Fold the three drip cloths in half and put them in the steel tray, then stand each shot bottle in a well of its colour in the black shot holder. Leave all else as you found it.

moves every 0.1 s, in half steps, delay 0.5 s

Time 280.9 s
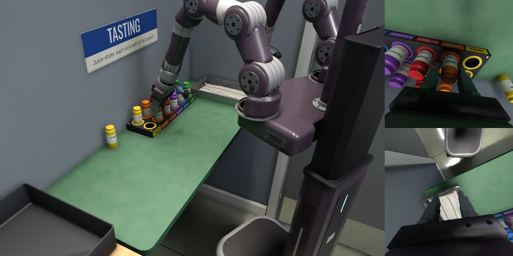C533 R576643571500600500433500426044e596523549 L466660532469594516454500411044e510546499

L423480445
L429488439498500501500
L441496435
L449504429
L452512426
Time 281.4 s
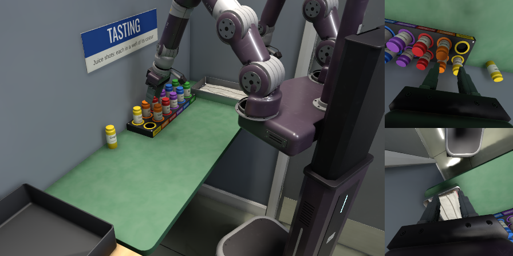C533 R576643571500600500433500426044e596523549 L462644526470594516454501411044e509532492

L456522425498498501500
L459524428
L467524437
L477522447
L486516465
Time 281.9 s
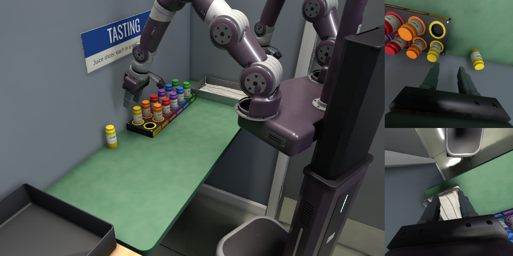C533 R576643571500600500433500426044e596523549 L444642509470594517454501411044e501533482

L493510480498500501500
L500504490
hold
hold
hold
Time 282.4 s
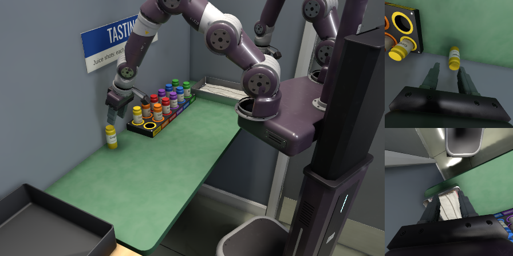C533 R576643571500600500433500426044e596523549 L434649492470594517454501411044e492539473

hold
hold
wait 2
L503500500
L501506502
L500514503
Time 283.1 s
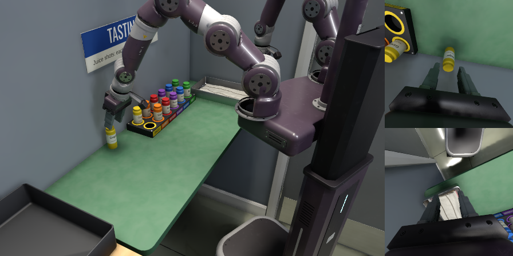C533 R576643571500600500433500426044e596523549 L433650489470594516454500411044e491541471

L498520504
L495522504
L494522502
L495522504
L495522504
L495524504
L495522504498500501500
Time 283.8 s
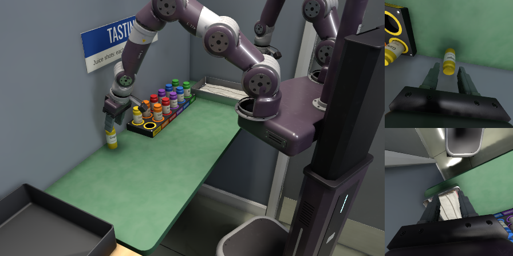C533 R576643571500600500433500426044e596523549 L432654490470594516454500411044e489543472

L492520503
L494518502
L497516502
L500508503
L501502502
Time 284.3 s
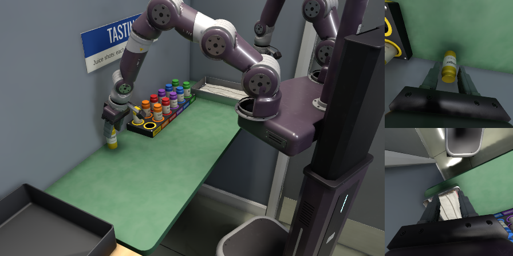C533 R576643571500600500433500426044e596523549 L430662491470594516454500411044e486549473

hold
hold
L503496500500500500495
hold
L503498498
